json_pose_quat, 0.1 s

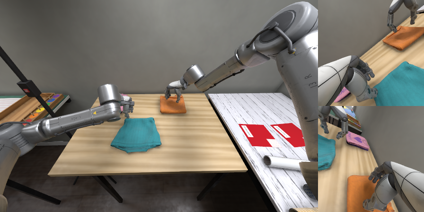R 749 -107 102, 1 0 -100, 65 76 0, 58, tips 12 14 134, 25 88 136, 6 88 136, -11 89 131. L 628 159 94, 0 0 -100, -100 9 0, 30, tips 15 -27 134, 24 -74 135, 6 -73 135, -11 -74 131. Base. Camera 141 -1 560, 76 -2 -65, -3 -100 0
{"right": {"position": [0.749, -0.107, 0.102], "rotation": [0.003, 0.344, 0.939, -0.001], "gripper": 0.058, "thumb": [0.012, 0.014, 0.134], "index": [0.025, 0.088, 0.136], "middle": [0.006, 0.088, 0.136], "ring": [-0.011, 0.089, 0.131]}, "left": {"position": [0.628, 0.159, 0.094], "rotation": [0.001, 0.673, -0.739, 0.002], "gripper": 0.030, "thumb": [0.015, -0.027, 0.134], "index": [0.024, -0.074, 0.135], "middle": [0.006, -0.073, 0.135], "ring": [-0.011, -0.074, 0.131]}, "base": [0.000, 0.000, 0.000]}

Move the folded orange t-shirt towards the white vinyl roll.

{"right": {"position": [0.762, -0.113, 0.094], "rotation": [0.003, 0.291, 0.957, -0.001], "gripper": 0.061, "thumb": [0.012, 0.012, 0.134], "index": [0.025, 0.089, 0.136], "middle": [0.006, 0.089, 0.136], "ring": [-0.011, 0.090, 0.131]}, "left": {"position": [0.628, 0.158, 0.093], "rotation": [0.000, 0.673, -0.740, 0.003]}}
